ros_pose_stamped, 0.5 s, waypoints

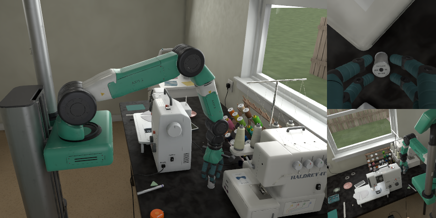R 570 72 56, 0 0 -100, -71 -71 0, 28, tips 18 -22 147, 18 22 146, -18 22 146, -18 -21 147. Camera 179 -853 795, 17 90 -40, 98 -19 0
pose: {position: {x: 0.5698, y: 0.0717, z: 0.0557}, orientation: {x: -0.924, y: 0.383, z: 0.003, w: 0.001}}
gripper: {position: 0.0279}
thumb: {thumb_x: 0.0184, thumb_y: -0.0220, thumb_z: 0.1467}
index: {index_x: 0.0184, index_y: 0.0219, index_z: 0.1465}
middle: {middle_x: -0.0184, middle_y: 0.0224, middle_z: 0.1465}
ring: {ring_x: -0.0184, ring_y: -0.0215, ring_z: 0.1466}

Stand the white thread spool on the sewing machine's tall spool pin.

pose: {position: {x: 0.5709, y: 0.0715, z: 0.0496}, orientation: {x: -0.924, y: 0.383, z: 0.001, w: 0.002}}
gripper: {position: 0.0115}
thumb: {thumb_x: 0.0184, thumb_y: -0.0100, thumb_z: 0.1467}
index: {index_x: 0.0184, index_y: 0.0099, index_z: 0.1465}
middle: {middle_x: -0.0184, middle_y: 0.0104, middle_z: 0.1465}
ring: {ring_x: -0.0184, ring_y: -0.0105, ring_z: 0.1466}
